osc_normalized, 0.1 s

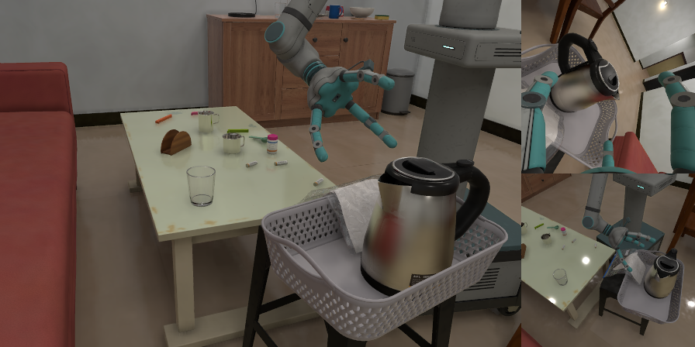R 473 401 737, -29 88 -37, 78 44 45, 184, tips 0 -106 179, 91 53 179, -91 53 179. Camera 838 1184 988, -17 -90 -39, -98 18 3

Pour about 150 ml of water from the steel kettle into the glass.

[-0.051, 0.059, 0.001, 0.022, 0.040, -0.050, -1.00, 0.000, 0.000, 0.000, 0.000, 0.000, 0.000, 0.000, 0.000, 0.000]
